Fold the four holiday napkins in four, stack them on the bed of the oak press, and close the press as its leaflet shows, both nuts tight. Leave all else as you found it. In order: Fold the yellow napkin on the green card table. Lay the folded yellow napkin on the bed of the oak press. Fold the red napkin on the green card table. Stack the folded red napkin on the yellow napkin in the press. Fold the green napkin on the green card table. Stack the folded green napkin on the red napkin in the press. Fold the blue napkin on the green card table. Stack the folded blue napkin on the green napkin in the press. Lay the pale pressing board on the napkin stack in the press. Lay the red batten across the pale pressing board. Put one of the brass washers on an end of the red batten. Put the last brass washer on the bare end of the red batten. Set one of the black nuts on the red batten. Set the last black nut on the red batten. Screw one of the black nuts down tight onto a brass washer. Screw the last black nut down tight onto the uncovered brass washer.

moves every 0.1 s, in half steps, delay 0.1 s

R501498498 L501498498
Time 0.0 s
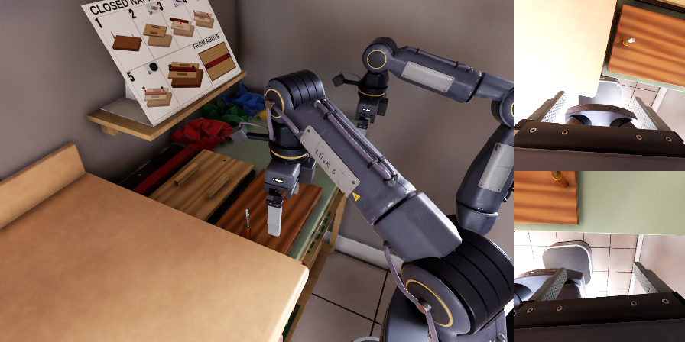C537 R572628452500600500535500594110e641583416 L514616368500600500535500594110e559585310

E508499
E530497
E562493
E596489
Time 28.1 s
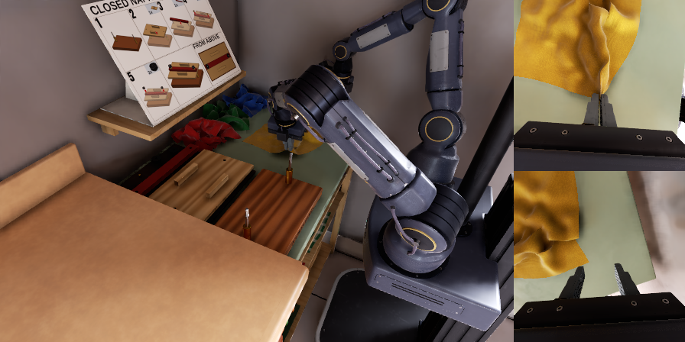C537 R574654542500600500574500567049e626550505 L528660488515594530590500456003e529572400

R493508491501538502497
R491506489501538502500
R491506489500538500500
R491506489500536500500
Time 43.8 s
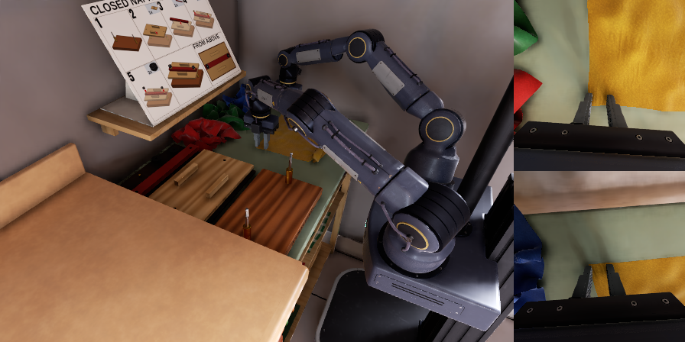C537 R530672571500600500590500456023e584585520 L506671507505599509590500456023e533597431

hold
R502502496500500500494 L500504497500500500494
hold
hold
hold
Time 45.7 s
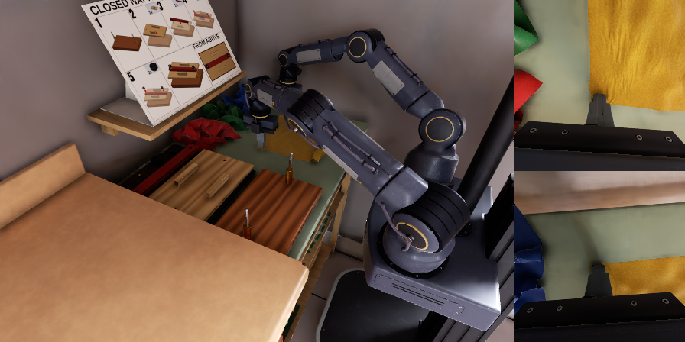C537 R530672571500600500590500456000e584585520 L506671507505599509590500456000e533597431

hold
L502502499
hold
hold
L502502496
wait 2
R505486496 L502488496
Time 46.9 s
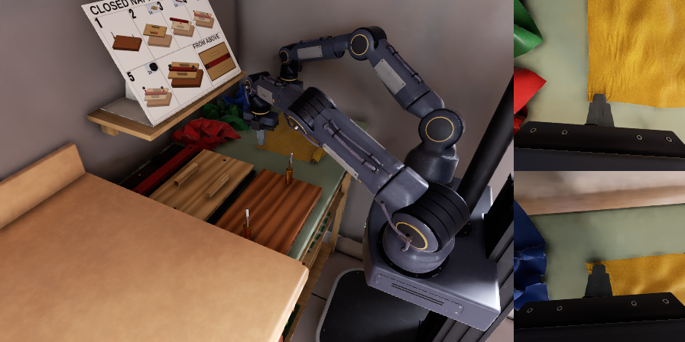C537 R531667570500600500590500456000e586582519 L506667507505599509590499456000e534596431

R520428487507500512500 L515432491506500511500e508444471
R528418484508500517500 L520420487508498514500e510434464
R528422484507500515500 L519422485507498515500
R525422486507500515500 L520422490508500517500
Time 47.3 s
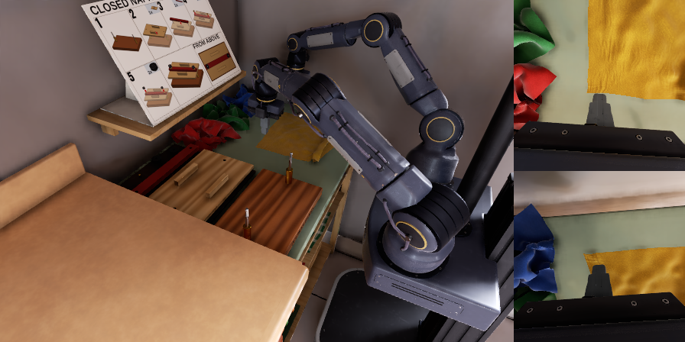C537 R535654568493600504589508456000e594570515 L508654506498599513590507457000e536584425

R525422486508500514500 L520422490508500517500
R526422485508500514500 L519422488508498514500
R526420485508500517500 L519422488507498515500
R523416487508500517500 L514418489508500517500
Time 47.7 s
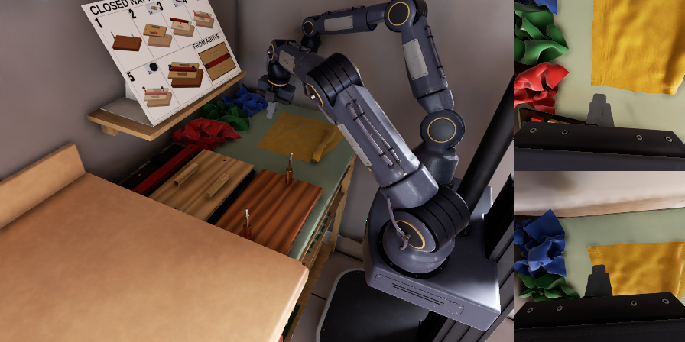C537 R540638566482598509588520457000e607558509 L512638504486597518589520458000e541571418

R514414489508500517500 L514414492509500518500
R513412490509500518500 L509410493509498518500
R514410492509500518500 L512410493509498518500
R515410491509500518500 L511412491509500518500
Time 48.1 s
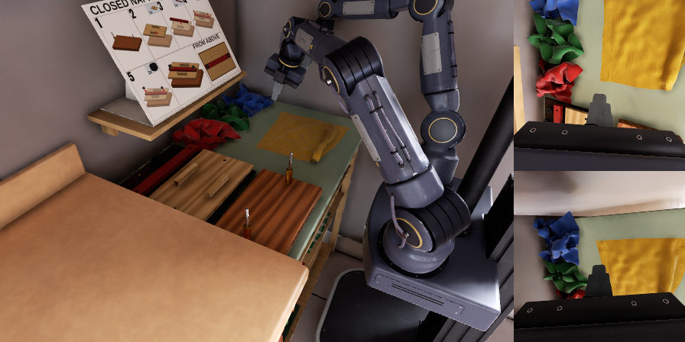C537 R544620564469594515584534458000e620551503 L515620503474594524585534460000e548562412

R513410490509500518500 L509410493509500518500
R513408490509500518500 L511408491509500518500
R514416492508500517500 L511416491508498517500
R511444494506500511500 L505446494506498511500
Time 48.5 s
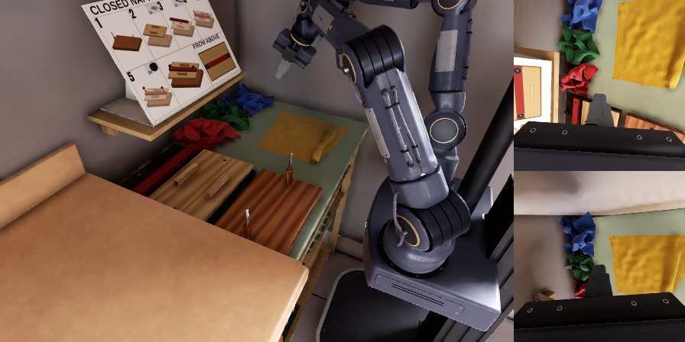C537 R547601562457588521579548461000e631547498 L517601502462588530580547463000e555555407

R504480495 L503480498
R498498497
L500500497
R500504497500500500510 L500506497500500500510
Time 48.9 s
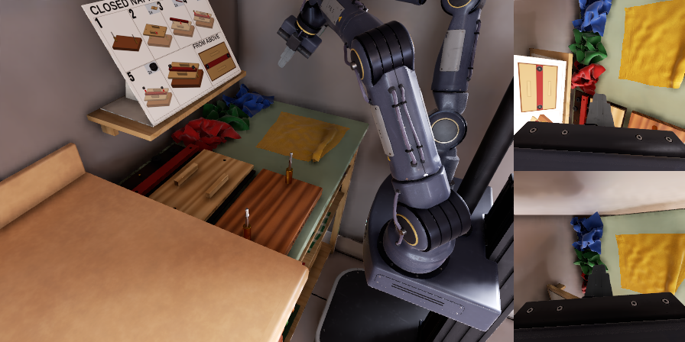C537 R548595562453585523576552462000e634546496 L518594501458585531578552465000e557554406

R493536501497500492509 L496536501497500492509
R482572506493500485514 L488572504493502485514
R476590508491500482500 L485592507491502482500
R478590507490500480521 L486592505490502480517
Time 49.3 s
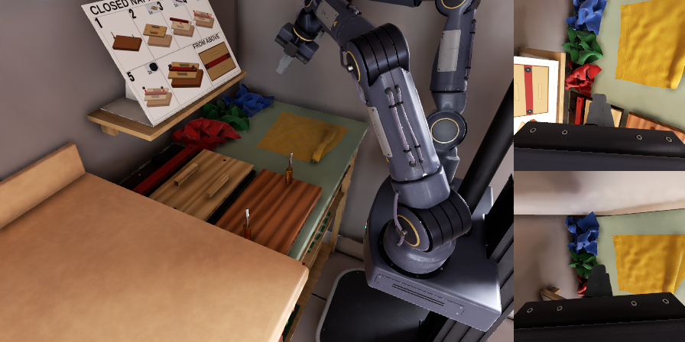C537 R546602563458588521579547461000e629547498 L517602502462588529581547464005e554556408

R482588506491500482500 L488588504491502482500
R481588508491500482510 L486588505491502482507
R481590508491500482500 L486592505491502482500e457550533
R478588507492500481507 L486588505491500482507
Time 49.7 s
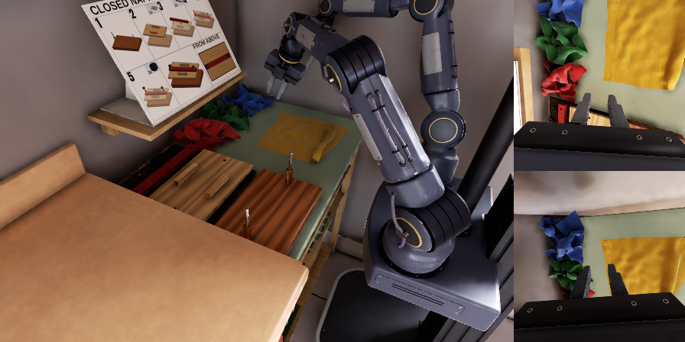C537 R541622565471595514585532458029e616553504 L513622504475594523585532459029e547563414

R479590506492500481500e435548537 L485590504490500480500
R479588506491500482507 L486588505492502481507
R481586508491500482500 L488588507492502481500
R479588506491500482507 L486590505491502482507
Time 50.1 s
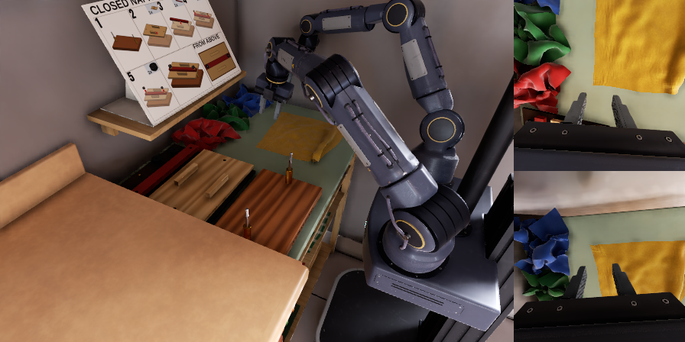C537 R537641567484598508588518456043e603562512 L510641506489598516589517457043e540575421

R479586506491500482500 L486588505491502482500
R482582506492500483500 L488582504492500483500
R487564503496500488500 L494564502494500489500
R497542500 L499544498
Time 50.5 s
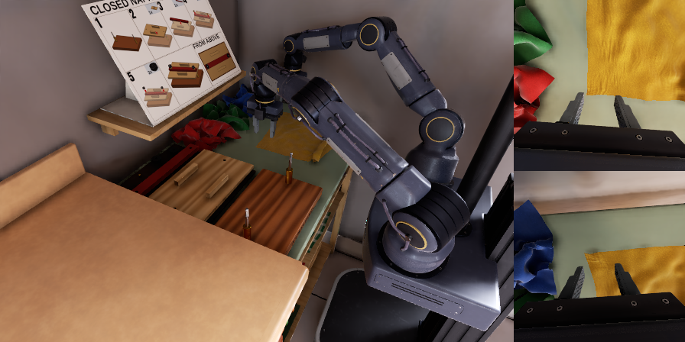C537 R532660569498600501590502456050e589577518 L507660507503599510590502456050e535591429

R502530496 L500532497
R502530496 L502530496
R500526497 L500524497
R500514500 L500514497
